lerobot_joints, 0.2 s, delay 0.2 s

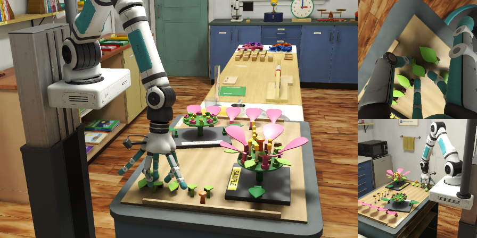R joints 36 36 116 -22 26 -91, 423 -312 46, -5 -17 -98, 25 95 -17, 50, tips 0 -33 147, 108 -35 134, 20 26 146, -19 26 146, -111 -36 131. Torso joints 787. Base. Camera 770 -1396 634, -23 92 -33, 97 23 -3
{"j1.pos": 35.8, "j2.pos": 36.3, "j3.pos": 116.3, "j4.pos": -22.2, "j5.pos": 25.5, "j6.pos": -91.1, "grip.pos": 31, "thumb_x.pos": 0.0, "thumb_y.pos": -33.2, "thumb_z.pos": 146.7, "index_x.pos": 108.0, "index_y.pos": -35.2, "index_z.pos": 133.6, "middle_x.pos": 19.5, "middle_y.pos": 26.4, "middle_z.pos": 146.2, "ring_x.pos": -19.3, "ring_y.pos": 26.3, "ring_z.pos": 146.3, "little_x.pos": -111.1, "little_y.pos": -36.3, "little_z.pos": 130.8, "t1.pos": 786.6, "forward.pos": 0.0, "left.pos": 0.0, "turn_left.pos": 0.0}

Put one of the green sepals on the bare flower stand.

{"j1.pos": 36.0, "j2.pos": 37.4, "j3.pos": 115.9, "j4.pos": -22.8, "j5.pos": 24.8, "j6.pos": -90.6, "grip.pos": 32, "thumb_x.pos": 0.0, "thumb_y.pos": -33.3, "thumb_z.pos": 147.0, "index_x.pos": 110.2, "index_y.pos": -36.2, "index_z.pos": 131.4, "middle_x.pos": 20.0, "middle_y.pos": 26.9, "middle_z.pos": 146.4, "ring_x.pos": -19.6, "ring_y.pos": 26.7, "ring_z.pos": 146.3, "little_x.pos": -113.2, "little_y.pos": -37.2, "little_z.pos": 128.7, "t1.pos": 786.6, "forward.pos": -0.1, "left.pos": -0.2, "turn_left.pos": 0.0}
